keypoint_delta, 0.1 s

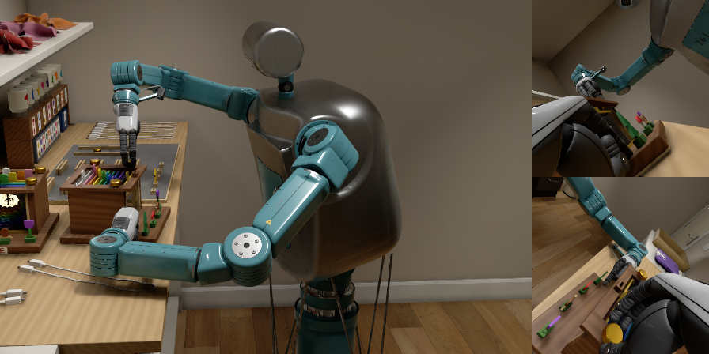R -332 484 1706, 0 100 0, 3 0 -100, 26, tips 15 26 125, 24 68 125, 6 67 125. L -296 610 1516, 0 64 77, 0 77 -64, 0, tips 21 -44 81, 17 -51 125, 6 -44 75. Base. Camera 638, 0 30 96, 100 -1 0

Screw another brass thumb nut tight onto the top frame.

R499500499484501488517501515t500504500i500496500m500496500 L500502500500500499500500499t500500500i500499500m500500500 B500500500
